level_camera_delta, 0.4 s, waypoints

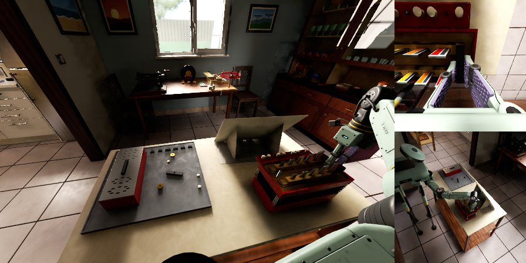R 533 388 354, 0 100 0, 98 0 18, 15. Base. Camera 572, 0 58 82, 100 0 0

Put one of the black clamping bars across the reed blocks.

R500510500500500500493 B500500500
